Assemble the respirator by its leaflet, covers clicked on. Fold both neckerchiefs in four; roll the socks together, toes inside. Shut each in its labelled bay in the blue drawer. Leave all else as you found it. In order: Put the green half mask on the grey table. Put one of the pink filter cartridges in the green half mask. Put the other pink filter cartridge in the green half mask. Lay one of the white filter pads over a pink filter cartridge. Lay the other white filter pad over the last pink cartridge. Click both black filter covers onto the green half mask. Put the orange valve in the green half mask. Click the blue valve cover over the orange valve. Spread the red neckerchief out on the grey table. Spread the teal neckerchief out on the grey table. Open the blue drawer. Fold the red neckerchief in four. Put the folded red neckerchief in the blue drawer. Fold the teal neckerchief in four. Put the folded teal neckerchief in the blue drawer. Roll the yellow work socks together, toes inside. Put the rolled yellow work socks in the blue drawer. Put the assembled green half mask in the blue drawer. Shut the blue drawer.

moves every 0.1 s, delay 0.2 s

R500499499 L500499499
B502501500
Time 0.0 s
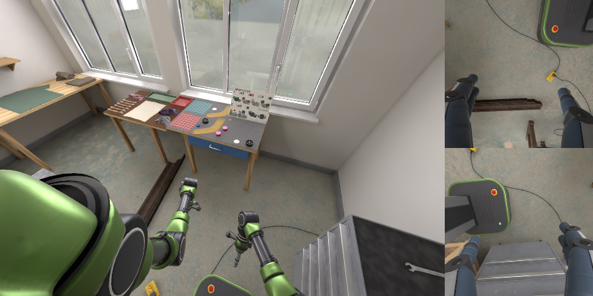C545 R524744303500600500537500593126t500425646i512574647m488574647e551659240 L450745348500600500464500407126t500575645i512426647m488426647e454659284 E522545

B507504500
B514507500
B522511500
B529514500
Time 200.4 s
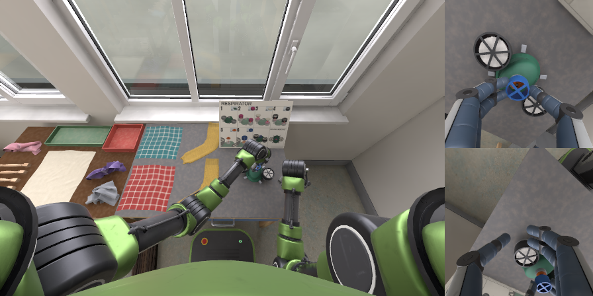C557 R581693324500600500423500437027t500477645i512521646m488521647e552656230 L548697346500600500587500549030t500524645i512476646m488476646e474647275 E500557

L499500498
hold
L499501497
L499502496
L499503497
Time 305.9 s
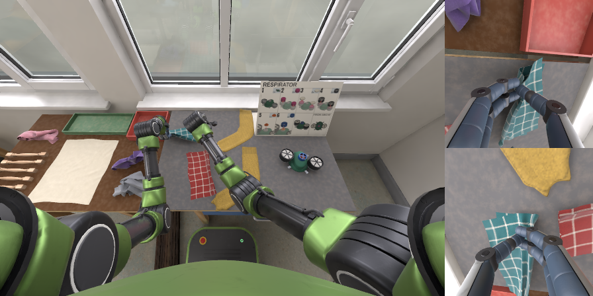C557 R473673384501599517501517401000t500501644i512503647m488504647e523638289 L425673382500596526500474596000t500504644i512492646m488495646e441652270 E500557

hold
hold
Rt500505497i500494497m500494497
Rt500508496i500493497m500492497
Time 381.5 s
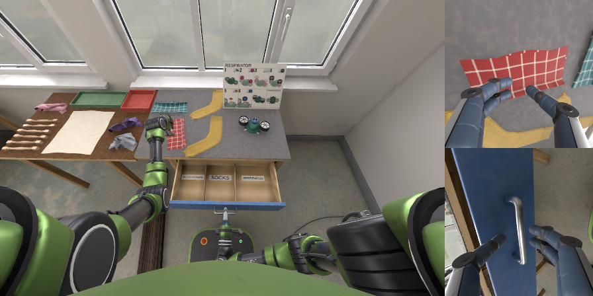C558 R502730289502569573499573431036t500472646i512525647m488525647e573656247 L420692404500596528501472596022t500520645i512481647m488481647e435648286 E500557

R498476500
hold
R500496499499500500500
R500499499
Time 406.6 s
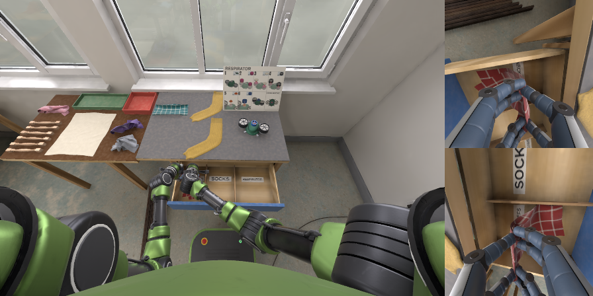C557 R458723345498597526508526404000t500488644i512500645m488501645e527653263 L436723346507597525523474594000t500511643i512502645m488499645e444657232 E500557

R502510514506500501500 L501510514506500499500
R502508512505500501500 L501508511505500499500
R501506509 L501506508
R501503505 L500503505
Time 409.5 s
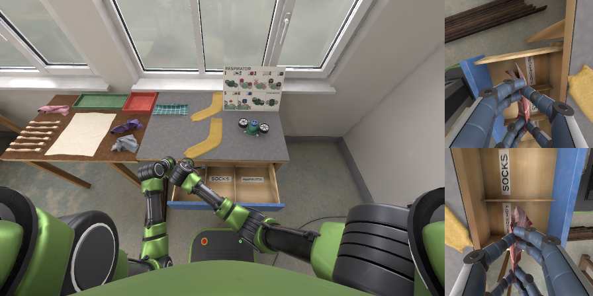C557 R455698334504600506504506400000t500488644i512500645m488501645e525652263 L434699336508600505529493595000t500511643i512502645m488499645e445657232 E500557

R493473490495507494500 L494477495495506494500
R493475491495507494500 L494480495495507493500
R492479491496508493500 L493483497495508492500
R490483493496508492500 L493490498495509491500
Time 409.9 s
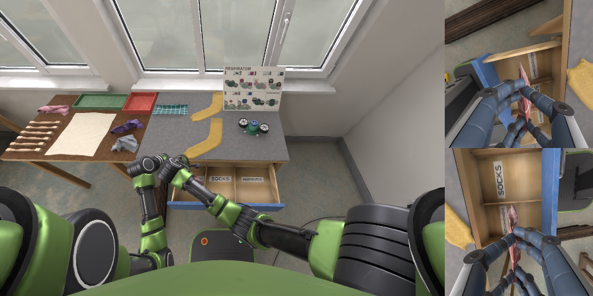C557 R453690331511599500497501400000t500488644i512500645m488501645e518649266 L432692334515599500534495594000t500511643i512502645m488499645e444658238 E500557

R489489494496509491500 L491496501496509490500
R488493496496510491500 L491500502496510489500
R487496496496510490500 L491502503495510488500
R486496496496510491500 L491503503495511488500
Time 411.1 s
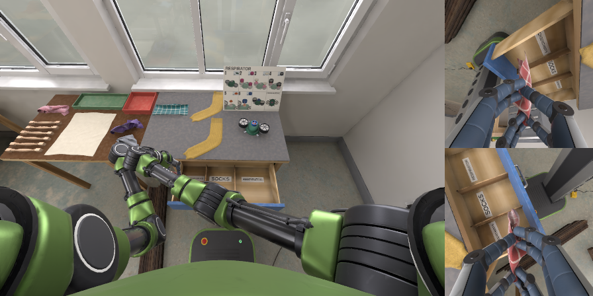C558 R444684324536590477463491407000t500488644i512500645m488501645e492624278 L427693333545585472562492578000t500511643i512502646m488499645e435656260 E500557

hold
L500499499500501499500
R501499499
hold
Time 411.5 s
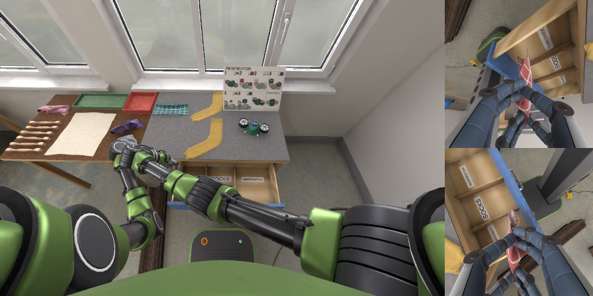C558 R443684324538589474460490409000t500488644i512500645m488501645e489620280 L426693333547582468565492576000t500511643i512502646m488499645e433656263 E500557

hold
hold
hold
hold
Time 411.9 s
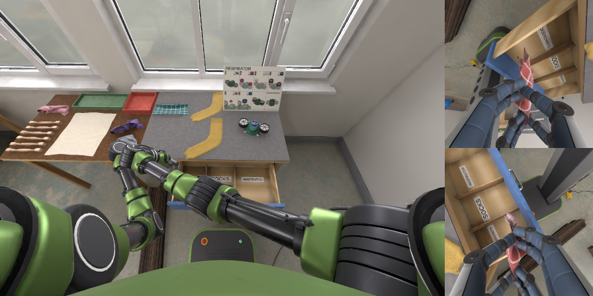C557 R440683326538589474460490409000t500488644i512500645m488501645e486619282 L424692335547582469565492576000t500511643i512502646m488499645e430655265 E500557

hold
hold
hold
hold
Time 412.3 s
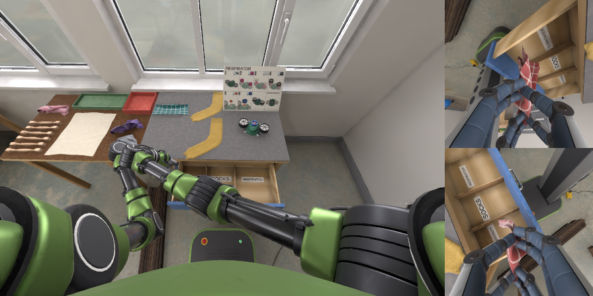C558 R442684324538589474460490409000t500488644i512500645m488501645e489619280 L426693333547582469564492576000t500511643i512502646m488499645e433656263 E500557

hold
hold
hold
hold
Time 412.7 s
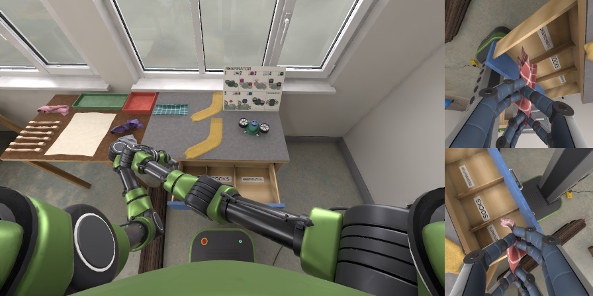C558 R442684324538589474460490409000t500488644i512500645m488501645e489619280 L426693333547582469564492576000t500511643i512502646m488499645e433656263 E500557

hold
hold
hold
hold
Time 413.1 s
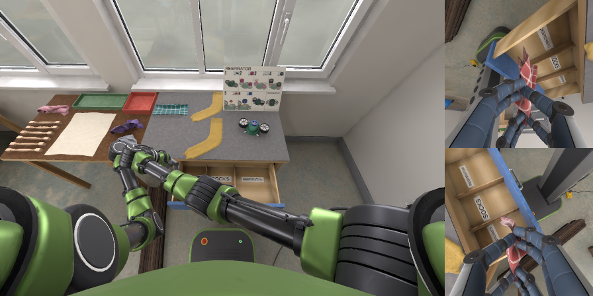C558 R442684324538589474460490409000t500488644i512500645m488501645e489619280 L426693333547582469564492576000t500511643i512502646m488499645e433656263 E500557

hold
hold
hold
R501496499e498493501 L501496499e499496502
R501489499e498486501 L501489499e499489502
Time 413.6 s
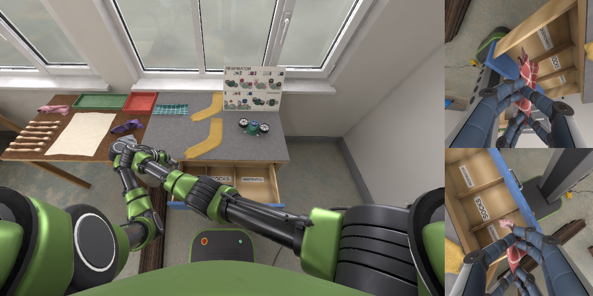C558 R442684324538589474460490409000t500488644i512500645m488501645e489619280 L426693333547582469564492576000t500511643i512502646m488499645e433656263 E500557

R501481499e498479501 L501481499e499481502
R502478498e499476501 L501477499e499478502
R502481498e499479501 L501481499e499481502
L501489499
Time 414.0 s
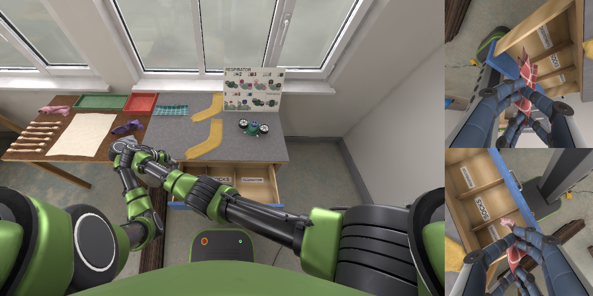C557 R438681331538589474459490409000t500488644i512500645m488501645e484615286 L422690340547582468565492575000t500511643i512502646m488499645e428652270 E500557

hold
hold
hold
R501498499
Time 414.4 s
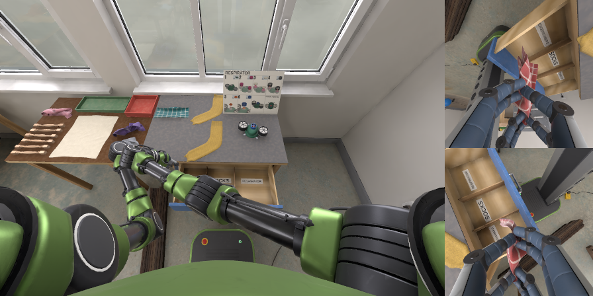C557 R442686327538589474460490409000t500488644i512500645m488501645e488621283 L426695336547582469565492576000t500511643i512502646m488499645e432657266 E500557

hold
hold
R501496499500500501500 L501496498501499501500
R502493498501498502500 L500492496501498503500
R502489497501496504500 L499487494502496506500
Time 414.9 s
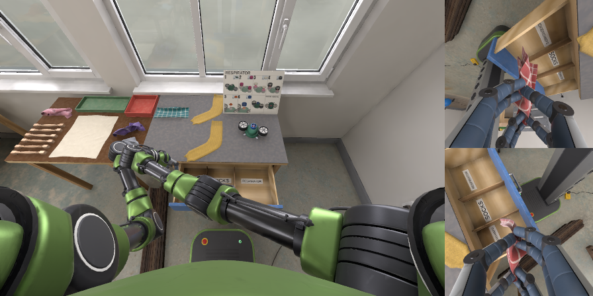C557 R446680323537589474460490409000t500488644i512500645m488501645e493616278 L430689332547582469565492576000t500511643i512502646m488499645e437652262 E500557

R502485496502494505500 L499482493503494508500
R502482495502493507500 L498478492504493509500
R503481495503493507500 L498476492504493510500
R503481495503492508500 L497475492504492510500
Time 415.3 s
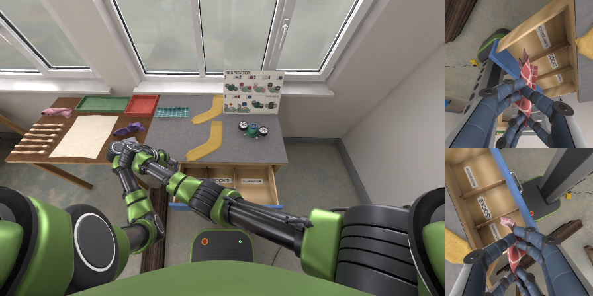C557 R447676322534591478466490407000t500488644i512500645m488501645e497622275 L430684330542587474561494579000t500511643i512502646m488499645e439653257 E500557

R503480495502492508500 L497475492503492511500
R502481495502492508500 L497476491503492511500
R502481495502492507500 L498476490503492511500
R502484494502492507500 L499478489502492511500
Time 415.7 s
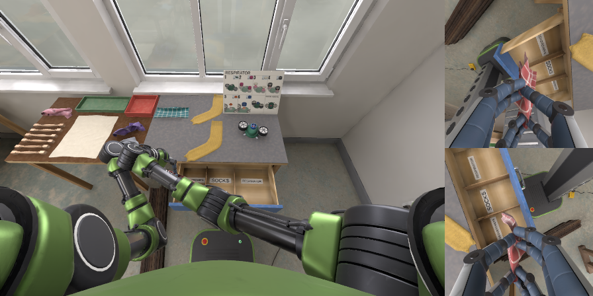C557 R442675325527595483476490404000t500488644i512500645m488501645e498635276 L423681332533593482553498585000t500511643i512502646m488499645e437659257 E500557

R502486493501492508500 L499480487502492510500
R503489492501492508500 L499482486501492510500
R503490492501492508500 L499484486501492511500
R503491491500492508500 L500484486501492511500
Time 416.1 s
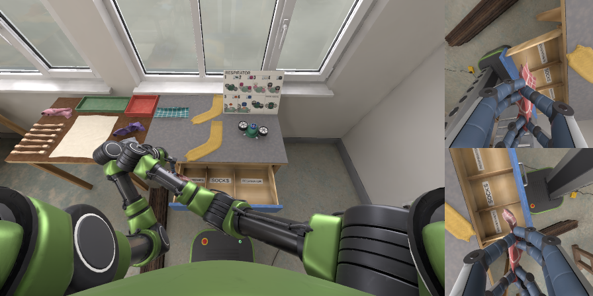C557 R442671324520597487485490402000t500488644i512500645m488501645e502639274 L422675329524596487546501589000t500511643i512502646m488499645e440660253 E500557

R503490491500492508500 L500484486501492511500
R502490491500492508500 L501484485501492511500
R502490491500492508500 L501484485500492511500
R502491491500493508500 L501485486500493510500
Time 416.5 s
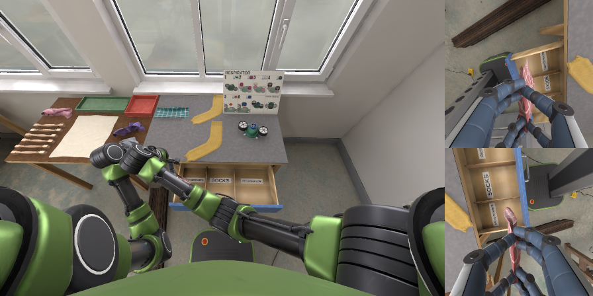C557 R442668321512599489495490401000t500488644i512500645m488501645e506643271 L422670325513599490537505593000t500511643i512502646m488499645e443660249 E500557

R503491492500493507500 L501486487500493509500
R503493494499494506500 L501489489500494508500
R502494495499495505500 L501491491499495506500
L501494494499497504500
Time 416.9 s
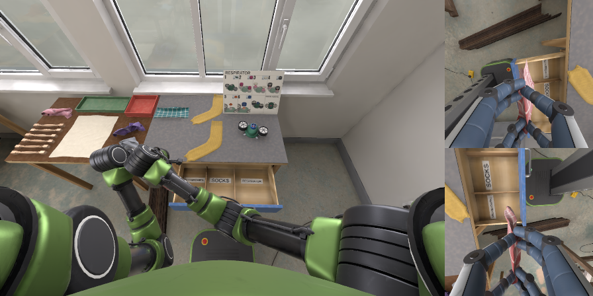C557 R443665319504599490505490401000t500488644i512500645m488501645e510645270 L421666320502600491528509596000t500511643i512502646m488499645e444660246 E500557

hold
R501499499500500501500
hold
hold
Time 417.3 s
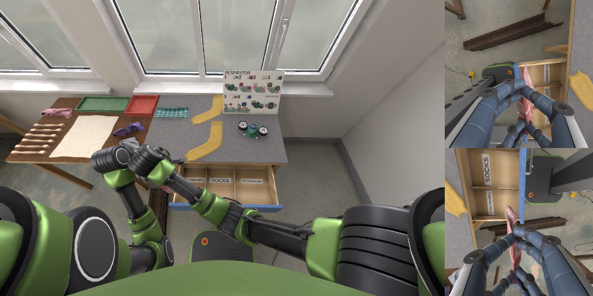C557 R443664318501599489509489401000t500488644i512500645m488501645e511646269 L421664319498599490524511597000t500511643i512502646m488499645e444660245 E500557

hold
hold
B502502500
R501499499 B509507500
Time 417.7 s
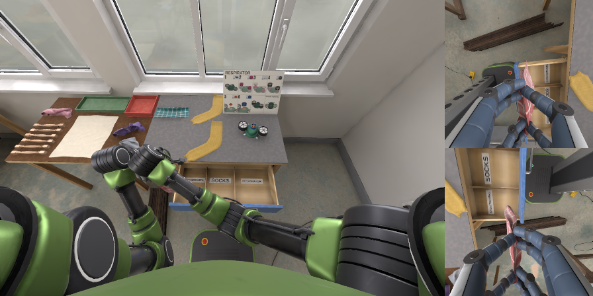C557 R443664318501599489508489401000t500488644i512500645m488501645e511646269 L421664318498599490524511597000t500511643i512502646m488499645e445660245 E500557

B518513500
B527520500
B534526500
B541531500
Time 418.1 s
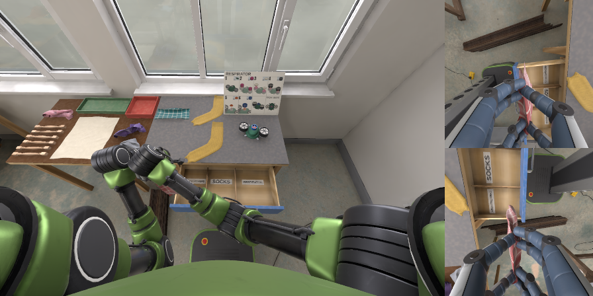C556 R445658317501599490508490401000t500488644i512500645m488501645e511641271 L423658318497599490524510597000t500511643i512502646m488499645e444655247 E500557

B546535500
B550538501
B552540501
B552540500
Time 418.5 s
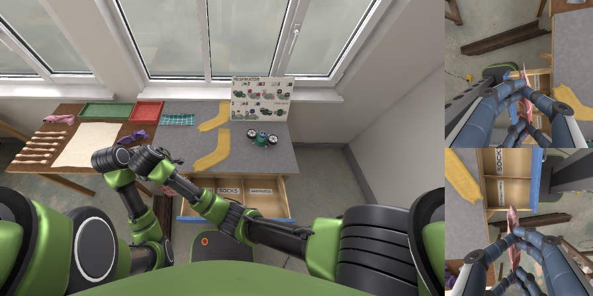C557 R437658325501599489509489401000t500488644i512500645m488501645e503640279 L416658325498599490523511597000t500511643i512502646m488499645e437654255 E500557

B551539500
B549537500
B545534500
B540530500
